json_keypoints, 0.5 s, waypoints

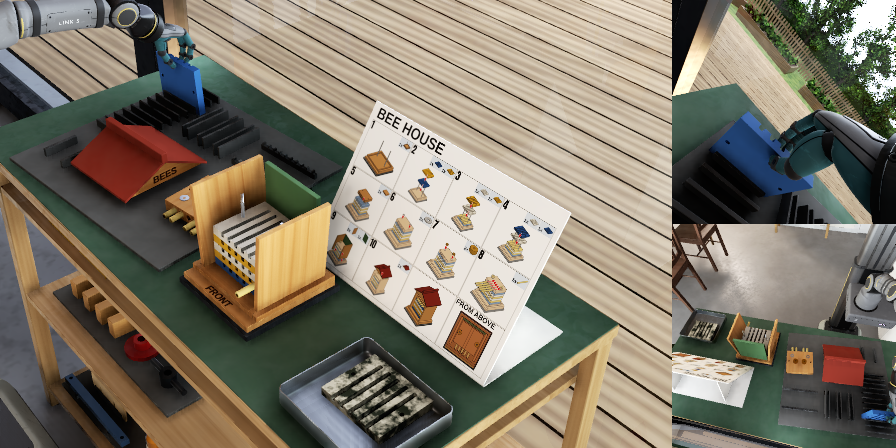R 720 33 114, 14 1 -99, 98 11 14, 12, tips 13 29 103, 17 53 105, 4 55 104. Base. Camera -221 -1660 1131, 50 62 -60, 78 -63 1
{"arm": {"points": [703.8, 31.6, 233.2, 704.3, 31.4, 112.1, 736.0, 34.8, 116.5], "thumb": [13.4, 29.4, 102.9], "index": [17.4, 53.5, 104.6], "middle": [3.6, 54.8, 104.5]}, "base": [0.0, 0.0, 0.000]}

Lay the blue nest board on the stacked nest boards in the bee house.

{"arm": {"points": [702.7, 32.7, 232.6, 709.2, 33.2, 112.3, 728.9, 35.3, 115.1], "thumb": [15.4, 47.9, 95.8], "index": [16.8, 39.2, 99.5], "middle": [3.5, 47.9, 102.3]}, "base": [0.0, 0.2, 0.000]}
